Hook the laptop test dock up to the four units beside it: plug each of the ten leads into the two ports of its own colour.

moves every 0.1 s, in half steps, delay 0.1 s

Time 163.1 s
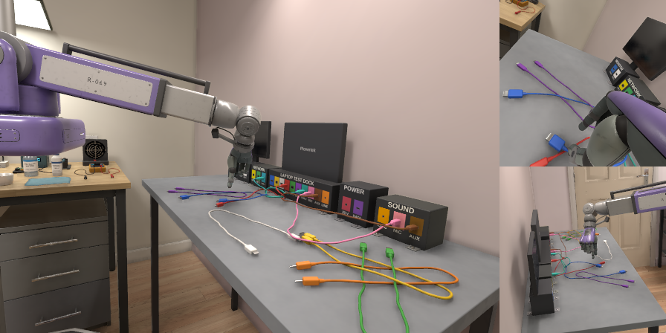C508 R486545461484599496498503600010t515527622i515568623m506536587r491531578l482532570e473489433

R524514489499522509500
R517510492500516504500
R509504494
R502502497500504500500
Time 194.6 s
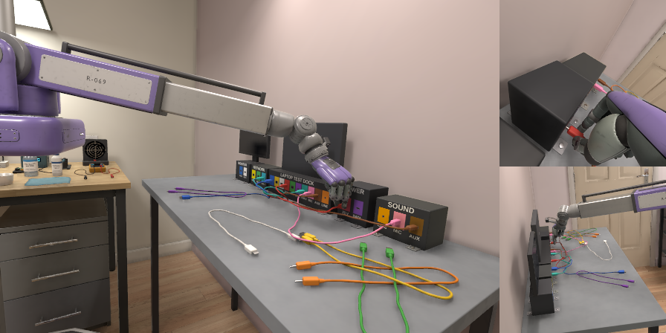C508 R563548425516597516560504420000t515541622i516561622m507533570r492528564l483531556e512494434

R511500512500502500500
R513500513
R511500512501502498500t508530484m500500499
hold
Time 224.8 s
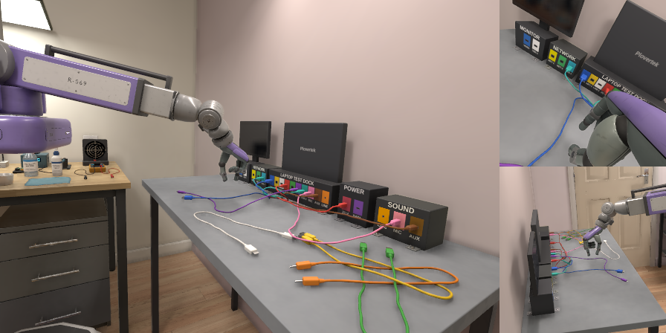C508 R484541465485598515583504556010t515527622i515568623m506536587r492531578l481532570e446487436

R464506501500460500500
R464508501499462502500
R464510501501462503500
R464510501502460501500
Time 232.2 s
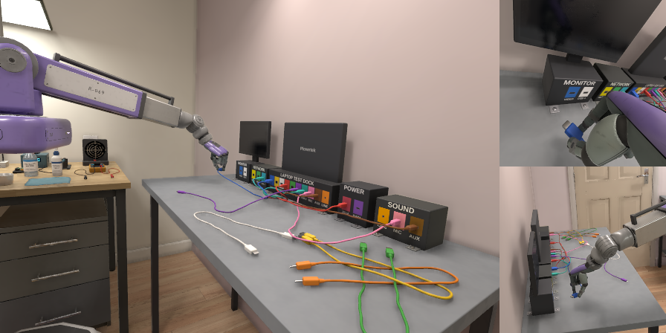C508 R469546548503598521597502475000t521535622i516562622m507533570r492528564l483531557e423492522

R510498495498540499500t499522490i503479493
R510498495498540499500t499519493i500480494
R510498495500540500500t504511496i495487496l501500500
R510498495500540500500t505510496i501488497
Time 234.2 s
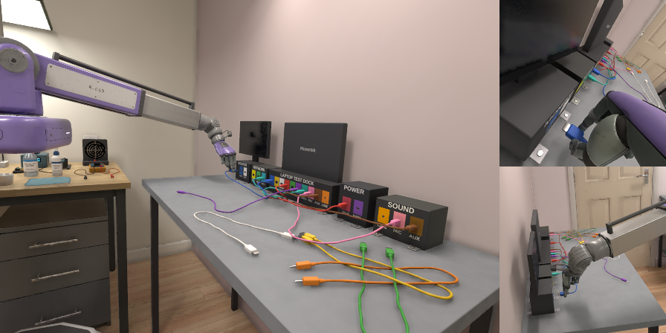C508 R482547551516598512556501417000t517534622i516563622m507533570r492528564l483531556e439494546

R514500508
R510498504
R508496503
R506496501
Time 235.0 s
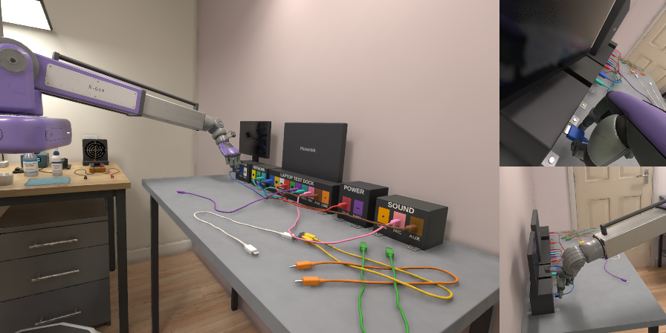C508 R486548553516598512557500418000t514534622i516564622m507533570r492528564l483531556e443494549

R500498500t504517494i503480494
Rt504520492i503478493
Rt505523490i503477492
Rt506526489i504474491
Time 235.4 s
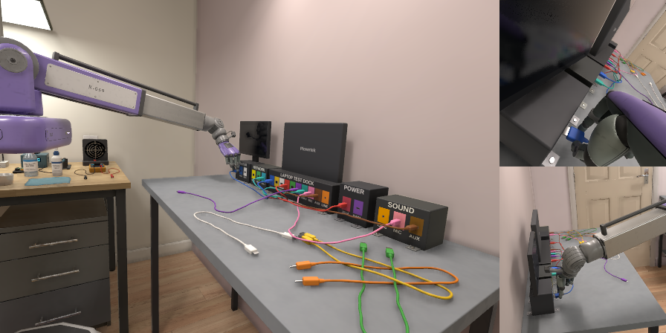C508 R486548553516598512557500418000t513534622i516562622m507533570r492528564l483531556e443494549

R498498499
R493498496
R493498493t507523490i501472490
R494496491
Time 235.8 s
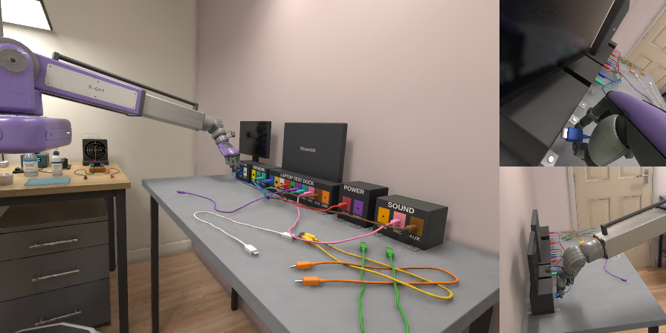C508 R485548553516598512557500418000t512536622i522562623m507533570r492528564l483531556e443494549

R496496491t508517493i498482494
Rt507512496i500490498l501500500
Ri501491498
Rt502513496i501490498
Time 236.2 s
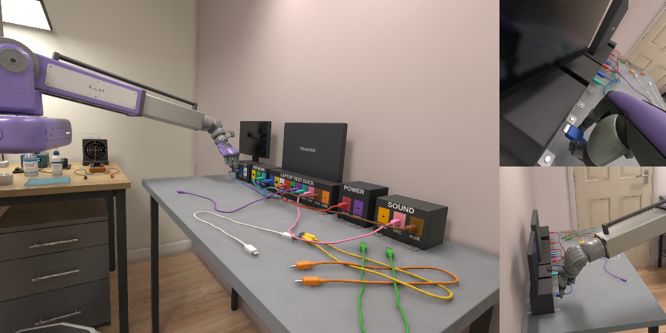C508 R485547552516598512557501418000t517533623i516562622m507533570r492528564l483531556e442494547

Rt500512496
hold
R497498501493500503500
R496498502489502507500
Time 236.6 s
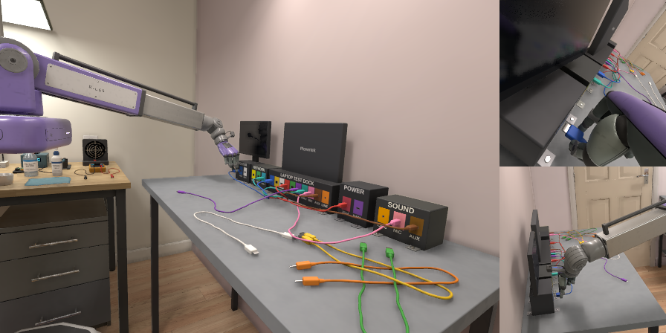C508 R485548552516598511557500418000t517533623i516562622m507533570r492528564l483531556e442494547

R501498503
R505498503
R506498501
R503498502
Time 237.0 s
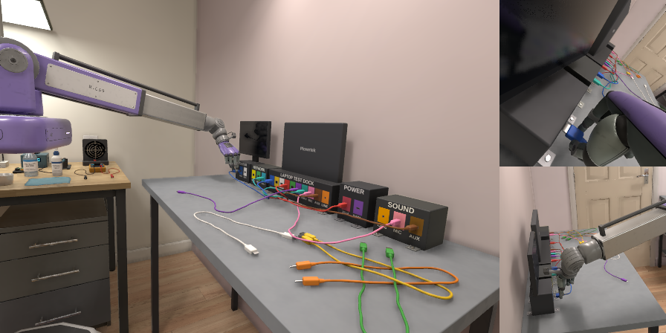C508 R485548553513599506557498418000t517533623i516562622m507533570r492528564l483531556e444494551

R503498502500500500500
R503496502
hold
Rt502515494i502486496l500500501
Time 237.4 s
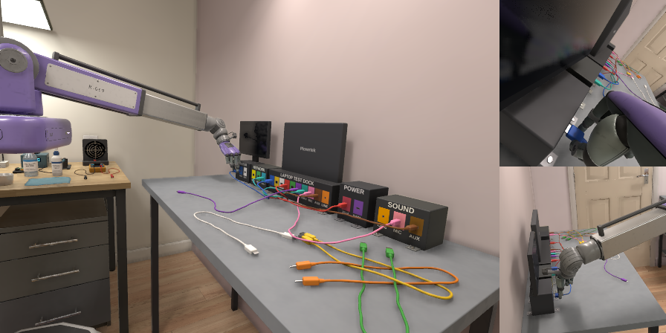C508 R486548553513599506557498418000t516534623i516563622m507533570r492528564l483531556e445495552

Rt502518493i503483495
Rt502520492i503480494
Rt503521491i504477493
R503498499501502498500t504524489i505473491
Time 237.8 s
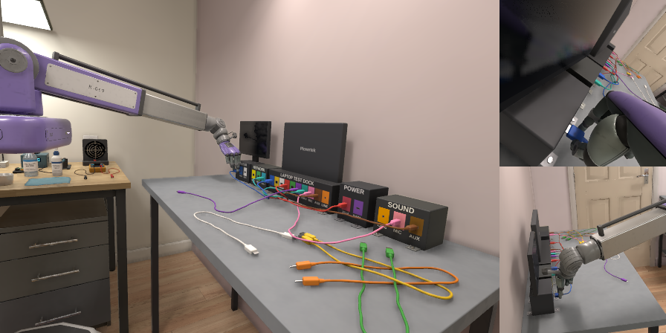C508 R486548553513599506557498418000t515535622i516563622m507533570r492528564l483531556e445494552

R503498499502506497500
R502498501502508497500
R502498504i505475491
R504498505
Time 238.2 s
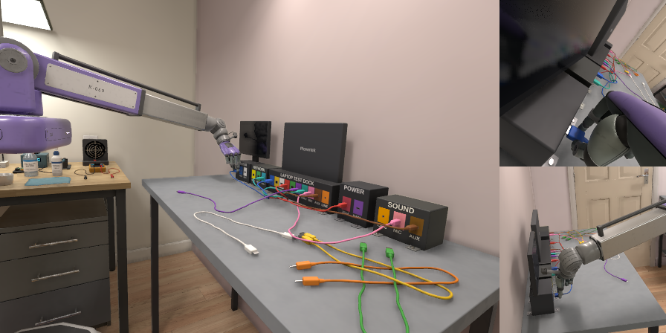C508 R486548553514599506553498416000t514535622i515563622m507533570r492528564l483531556e445495552

hold
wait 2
Rt506525488i506469488
R502498501501498498500t507527487i507466487
R500498500509496489500t507528486i507466486
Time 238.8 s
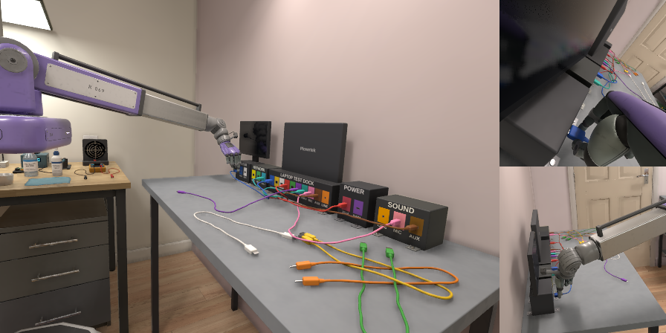C508 R486548554515599506553498415000t514536621i515564622m507533570r492528564l483531556e445495553

R498500499516494482500
R498500499519494477500
R497500501518496478500i506467487
R501500506513500487500
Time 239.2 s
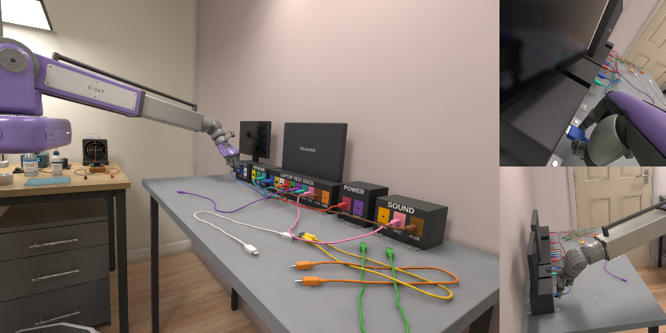C508 R487548553524596515555499417000t514536622i516563622m507533570r492528564l483531556e440496548

R505500508506504494500
R508498510504508498500i506465486
R510498511503508499500
R511498509501506498500
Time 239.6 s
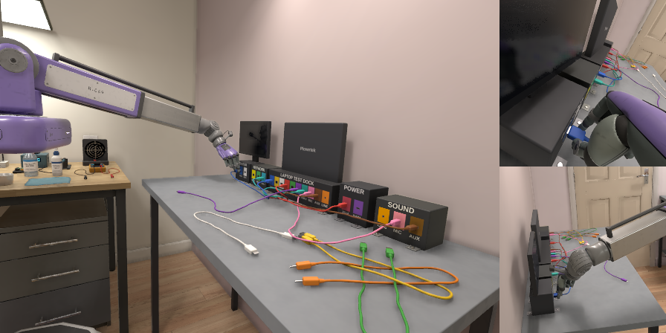C508 R487548554530593519553500415000t514536621i515564623m507533570r492528564l483531556e439497547

R511498509501504498500i506467487
hold
R510500506
hold
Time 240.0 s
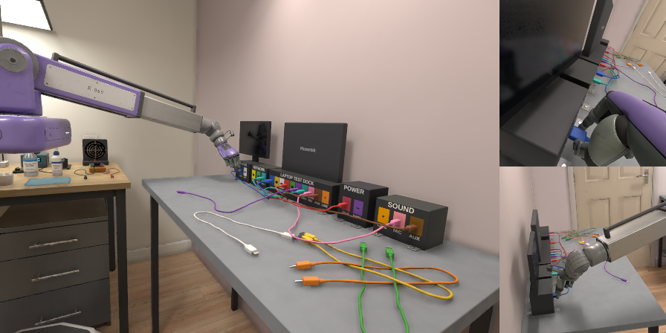C508 R488548555531593518549500413000t512537621i515564623m507533570r492528564l483531556e440497549

Rt510527486i507466486
hold
Rt510522490i505472490
R510500506t510519492i504476492
R507500504t510516494i503478494
R500500500t510514495i503480495
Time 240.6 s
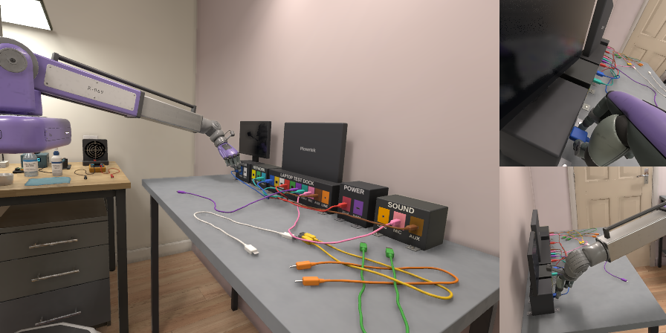C508 R488548555531593518549500413000t512537621i515565623m507533570r492528564l483531556e440497549

R493500496t510513495i503482495
R490500494i502483496
R490500494t506513495i502484496
R493498493i502485496
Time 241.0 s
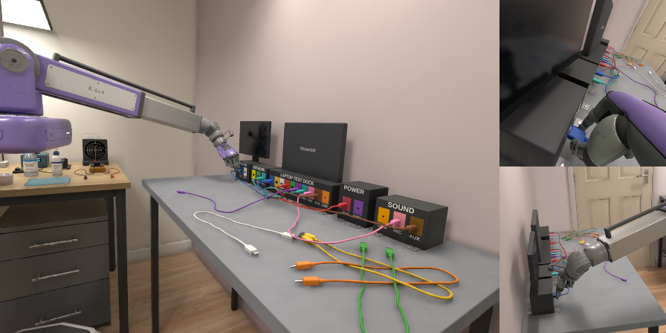C508 R487548554531593518550500413000t517535622i516564622m507533570r492528564l483531556e439497548

Rt502512496
hold
Ri502486497
Rt500510497i501490498
R497498498t500503499i500497499
R498498499t500500499i500501500r500500501
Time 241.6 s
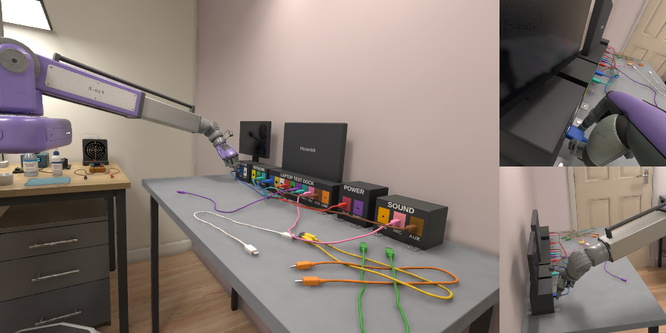C508 R487548554532593519550500413000t518534622i516563622m507533570r492528564l483531556e438497548

Rt500499500r500500501
R500498500i500501500r500500499
R501496498t500499500i500501500r500500499
R499492497t500498500i500503500
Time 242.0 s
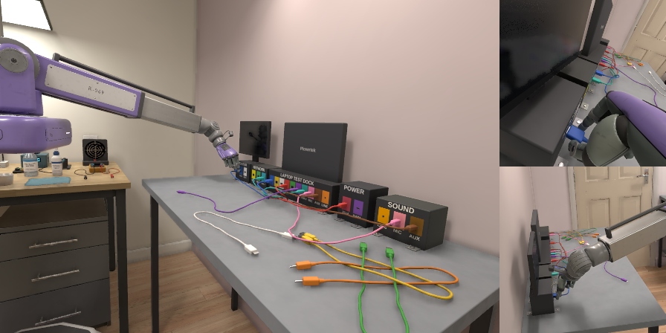C508 R487548554531593518550500413002t518532622i516565623m507533570r492528564l483531557e439497548

R490474494
R476456485500498500500i500502500
R457452466499488502500i500501499
R446462450499476502500t499499500i500498500m500500506r500500504l500500506
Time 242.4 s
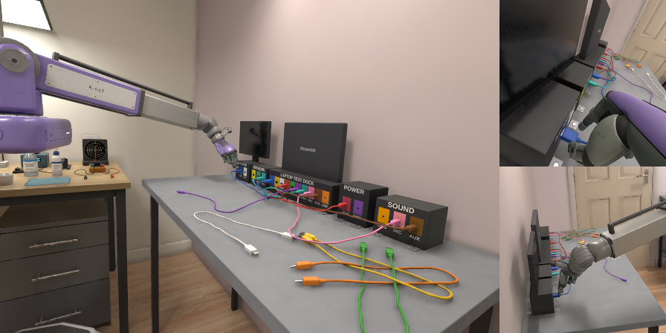C508 R484542553531593519551500414005t518531622i516568623m507533570r493528564l483531557e437493547

R453478447498466503500t498500500m500500509r499502509l500500505
R467490451498460503500i500495500m500502509l500501510
R479498458498456503500i500498500m500501505r499501505l500501505
R484498462498454503500m500501503r499501506l499502505
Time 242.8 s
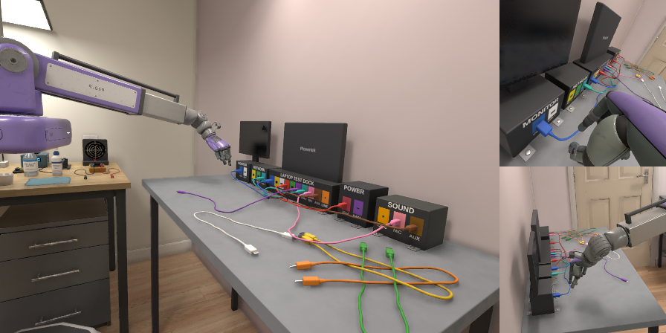C508 R475539543524594524570501429004t516530622i516565623m507533579r492530573l483531564e426488531

R488498462496456502500m500503507r500501503l499501504
R487498461496456502500r500501503l500501502
R487500461496456502500m499502506l500500504
R486500463497456501500
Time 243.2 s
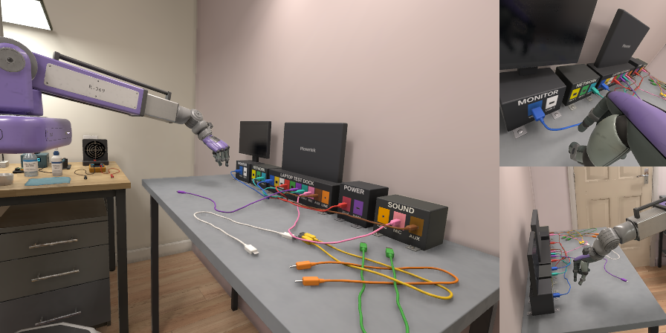C508 R472539536513595527589501454005t516530622i516565623m507536585r491531577l482532568e422488516

R487500464497456501500m500500501l500500502
R486500463496454502500
R486500463496454502500
R486500463497456501500
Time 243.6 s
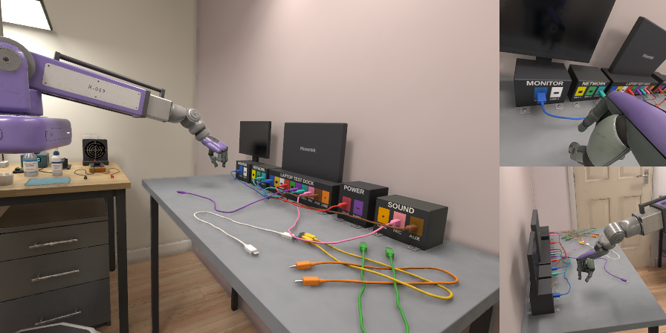C508 R469539529503596528599501484005t516530622i516565623m506536587r491531578l482532570e421487501

R487500464496456500500
R487498464496456500500
R487498464496454500500
R485500464496454500500
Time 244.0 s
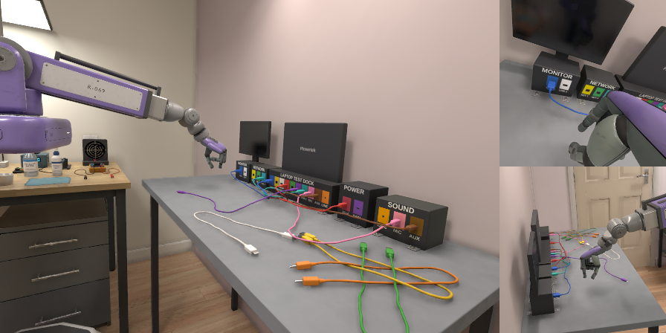C508 R466540522495597525599501515005t516530622i516565623m507536587r491531578l482532570e421487489

R486500465496454500500
R486500465497454498500
R486500465497456498500
R485500464497454498500
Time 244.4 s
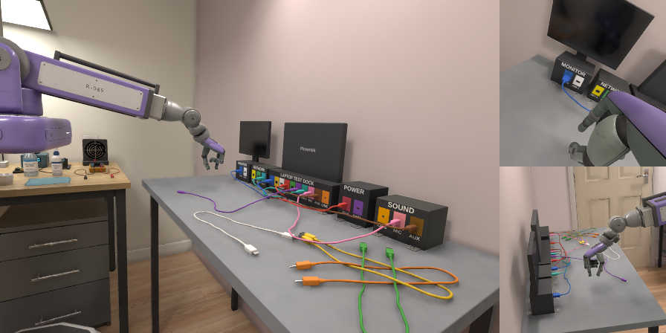C508 R463540515489598519589501545005t516530622i516565623m507536587r491531578l482532570e424486478

R485500464497454498500
R485502464497454498500
R485504464497456498500
R486506465497456498500
